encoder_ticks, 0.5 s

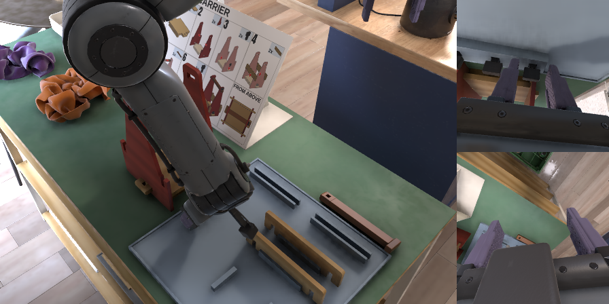R joints 24 -10 -45 81 35 -108 12, 461 58 1182, 0 0 -100, 0 -100 0, 94. L joints -28 55 -58 86 33 -36 99, 104 467 907, 35 34 -87, -71 70 0, 40. Torso joints 772. Base. Camera -437 374 1628, 71 3 -70, 4 -100 0
2325,1929,1533,2965,2442,818,2185,94,1733,2669,1390,3029,2428,1636,3180,40,772,0,0,2048

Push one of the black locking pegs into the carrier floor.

2325,1929,1533,2965,2442,818,2185,94,1734,2671,1392,3032,2420,1630,3181,0,772,0,0,2048
